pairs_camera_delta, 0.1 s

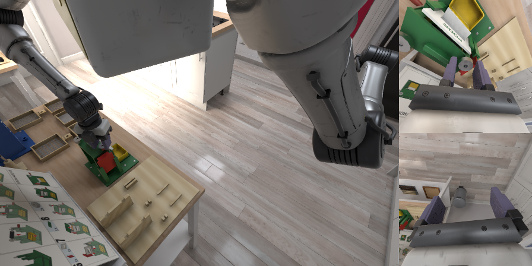R 465 -81 662, -4 64 77, 91 34 -23, 94. L -360 38 719, -2 70 72, 100 7 -3, 35. Base. Camera 721, 3 -69 -72

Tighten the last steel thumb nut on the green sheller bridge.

R: position x=+1 y=-1 z=+0 | L: position x=+1 y=+4 z=+4 rotation rx=+0.4 ry=-10.6 rz=-10.9 grip=-35 | base forward=+0 left=+0 turn_left=+0.0
